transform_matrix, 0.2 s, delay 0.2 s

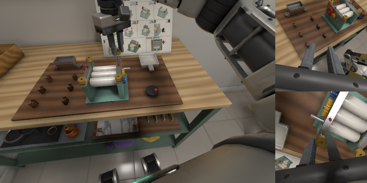R 503 -77 955, -1 0 -100, -45 89 1, 23. L 358 329 1040, 44 -63 -64, -82 -57 0, 26. Base. Head -19 50. Camera 113 -25 1166, 61 -21 -77, -32 -95 0
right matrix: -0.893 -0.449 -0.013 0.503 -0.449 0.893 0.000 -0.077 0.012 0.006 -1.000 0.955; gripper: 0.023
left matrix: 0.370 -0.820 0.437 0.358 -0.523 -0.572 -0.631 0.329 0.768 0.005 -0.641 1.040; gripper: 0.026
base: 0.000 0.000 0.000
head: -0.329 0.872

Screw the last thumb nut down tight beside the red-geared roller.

right matrix: -0.894 -0.448 -0.002 0.503 -0.448 0.894 0.006 -0.077 -0.001 0.006 -1.000 0.950; gripper: 0.001
left matrix: 0.370 -0.820 0.437 0.358 -0.524 -0.572 -0.631 0.329 0.768 0.004 -0.641 1.040
head: -0.327 0.872
